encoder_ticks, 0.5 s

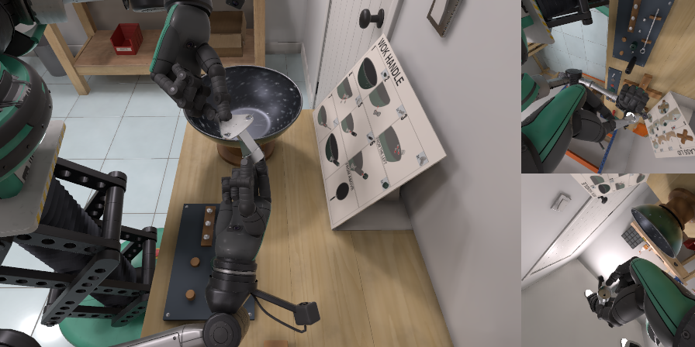R joints 3 27 6 103 142 -67 86, 446 -203 336, 6 45 89, 39 81 -44, 23, tips 15 21 124, 15 74 125, 6 44 75, -10 40 67, -21 39 59. L joints 85 18 -61 99 101 -74 -145, 414 -159 382, 35 -88 -32, 67 0 74, 0, tips 15 -41 123, 17 -50 125, 6 -45 63, -10 -43 56, -22 -42 50. Torso joints 304. Base. Camera 407 -470 646, 12 61 -78, 98 -20 -1
2078,2359,2120,3220,3661,1284,3022,23,15,21,124,15,74,125,6,44,75,-10,40,67,-21,39,59,3013,2251,1353,3172,3200,1201,404,0,15,-41,123,17,-50,125,6,-45,63,-10,-43,56,-22,-42,50,304,0,0,2048

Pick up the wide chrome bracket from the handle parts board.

2076,2359,2121,3224,3661,1287,3023,16,15,25,125,15,68,126,5,44,74,-10,41,66,-21,39,59,3013,2251,1353,3173,3200,1201,404,0,22,-67,111,21,-27,113,6,-45,63,-11,-42,56,-21,-42,50,304,0,0,2048
